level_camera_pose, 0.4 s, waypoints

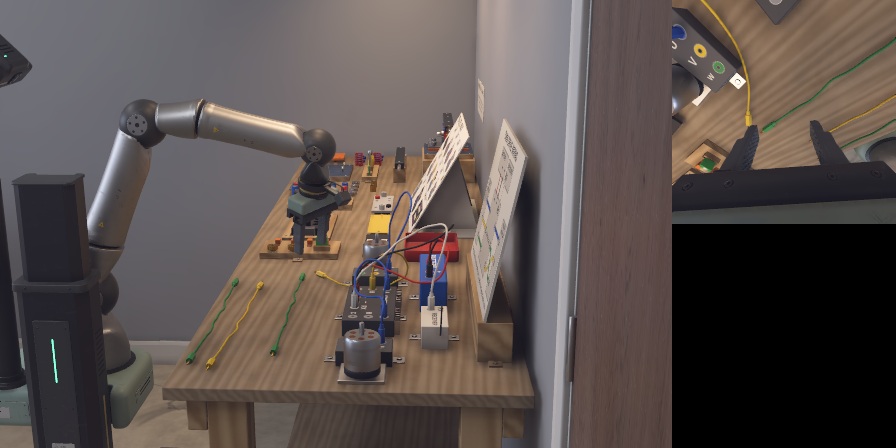R -64 559 1928, -9 97 23, -67 11 -73, 60. Base. Camera 670, 0 26 97, 100 2 0
R484640732491597523433511427060 B500500500

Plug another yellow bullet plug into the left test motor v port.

R488640745464580549423504437060
